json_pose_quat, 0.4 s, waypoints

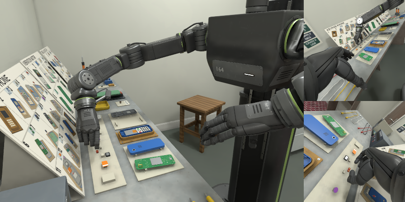R 588 -112 23, -1 0 -100, 19 98 0, 13, tips 14 22 91, 14 57 92, 5 37 62, -8 33 56, -18 33 50. L 389 200 136, -9 -41 -91, -76 62 -21, 81, tips 13 10 103, 18 -89 104, 3 -90 105, -11 -90 102, -24 -88 86. Base. Camera 704 434 353, -47 -81 -34, -86 51 -3
{"right": {"position": [0.588, -0.112, 0.023], "rotation": [0.005, -0.097, -0.995, -0.002], "gripper": 0.013, "thumb": [0.014, 0.022, 0.091], "index": [0.014, 0.057, 0.092], "middle": [0.005, 0.037, 0.062], "ring": [-0.008, 0.033, 0.056], "little": [-0.018, 0.033, 0.050]}, "left": {"position": [0.389, 0.200, 0.136], "rotation": [0.129, 0.400, -0.890, 0.174], "gripper": 0.081, "thumb": [0.013, 0.010, 0.103], "index": [0.018, -0.089, 0.104], "middle": [0.003, -0.090, 0.105], "ring": [-0.011, -0.090, 0.102], "little": [-0.024, -0.088, 0.086]}, "base": [0.000, 0.000, 0.000]}

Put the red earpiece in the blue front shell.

{"right": {"position": [0.590, -0.112, -0.002], "rotation": [0.001, -0.084, -0.997, 0.000], "thumb": [0.014, 0.021, 0.091], "index": [0.014, 0.058, 0.092], "ring": [-0.008, 0.034, 0.056]}}
